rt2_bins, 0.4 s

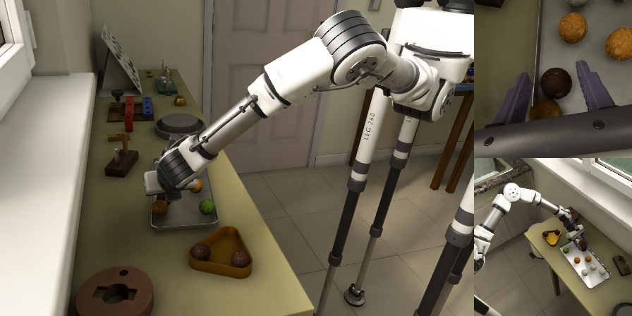R 715 -353 855, -22 -69 -69, -95 31 0, 52. Camera 1079 306 1352, -59 -65 -48, -76 65 6

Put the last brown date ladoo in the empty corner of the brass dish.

0 128 128 120 128 128 127 147
